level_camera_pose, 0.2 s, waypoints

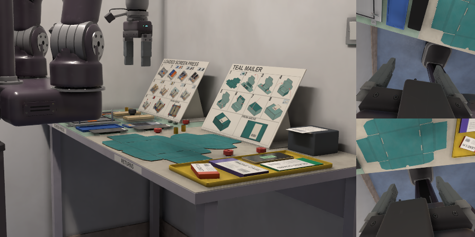R -125 63 1534, 0 100 0, 57 0 -82, 94. L -367 99 1797, 0 100 0, 57 0 -82, 94. Base. Camera 352, 0 15 99, 100 -1 0
R469516633500600500557500418094 L408525699500600500557500418094 B500500500

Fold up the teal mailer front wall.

hold
